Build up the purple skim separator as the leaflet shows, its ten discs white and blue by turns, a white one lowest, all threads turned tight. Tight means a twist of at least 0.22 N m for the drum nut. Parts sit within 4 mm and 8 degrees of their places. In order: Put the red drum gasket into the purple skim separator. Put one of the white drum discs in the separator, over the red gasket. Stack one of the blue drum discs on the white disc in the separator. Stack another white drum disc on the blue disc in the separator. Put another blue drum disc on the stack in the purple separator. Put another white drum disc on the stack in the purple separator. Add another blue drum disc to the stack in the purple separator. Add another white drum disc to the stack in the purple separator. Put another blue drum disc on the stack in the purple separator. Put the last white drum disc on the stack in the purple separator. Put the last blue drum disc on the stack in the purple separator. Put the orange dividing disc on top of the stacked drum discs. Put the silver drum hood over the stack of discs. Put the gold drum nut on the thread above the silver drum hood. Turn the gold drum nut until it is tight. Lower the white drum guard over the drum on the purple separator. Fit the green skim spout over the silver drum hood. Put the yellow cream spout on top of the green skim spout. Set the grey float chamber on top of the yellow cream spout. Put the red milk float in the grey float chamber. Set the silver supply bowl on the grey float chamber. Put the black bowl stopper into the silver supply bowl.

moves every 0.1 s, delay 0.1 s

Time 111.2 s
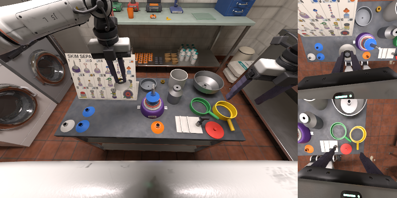C554 R601589311500600500598500480104e637529245 L469584334500600499599500510025e406527294

L552492503501505500500
L553497503501505499500
L551501503500505499500
L543505502500504500500
L532507502501503500500
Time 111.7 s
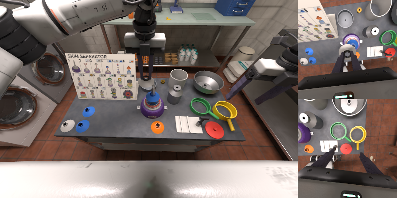C554 R601589311500600500598500480104e637529245 L498580335500600499600500501025e432524302

L517507502
L506507501
L501504500500500499500
hold
hold
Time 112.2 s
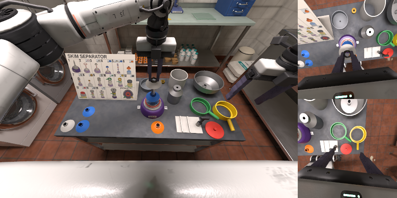C554 R601589311500600500598500480104e637529245 L507584336500600500600500498025e440526303

L500505500
L500513500
L500523501
L500529501
L499527500
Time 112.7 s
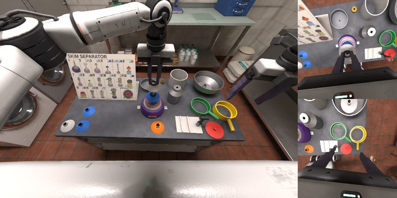C554 R601589311500600500598500480104e637529245 L507591336500600500600500498025e440529303

L499521500
L500518500
L500519500
L500520500
L500521500
